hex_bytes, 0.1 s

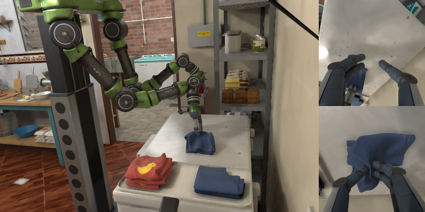R 150 516 1139, 11 99 -3, 24 0 97, 3, tips 0 -13 145, 12 7 146, -12 6 147. L 200 415 1416, 5 99 -11, 99 -4 15, 31, tips 0 24 145, 12 -23 147, -12 -23 147. Base. Camera 598, -3 30 95, 100 9 0

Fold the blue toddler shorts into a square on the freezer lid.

7E17F77A77C77F57CFFFF800800800800800800800800800800800800800800800C09800800800800800800800800800800800800
